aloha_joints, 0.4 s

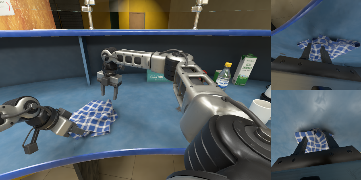R joints 103 61 -103 71 -83 83 -95, 524 -442 93, 14 4 -99, -96 -24 -14, 60. L joints 97 -14 -112 53 -51 45 -33, 483 -230 49, 3 -57 -82, 100 6 0, 32. Torso joints 255. Camera 93 -75 407, 52 -72 -46, -81 -58 0
[1.691, -0.247, -1.955, 0.924, -0.889, 0.779, -0.579, 0.29, 1.801, 1.069, -1.789, 1.236, -1.449, 1.448, -1.661, 0.55, 0.255]

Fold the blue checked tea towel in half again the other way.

[1.682, -0.253, -1.960, 0.919, -0.893, 0.767, -0.572, 0.29, 1.798, 1.068, -1.791, 1.240, -1.453, 1.445, -1.657, 0.55, 0.255]
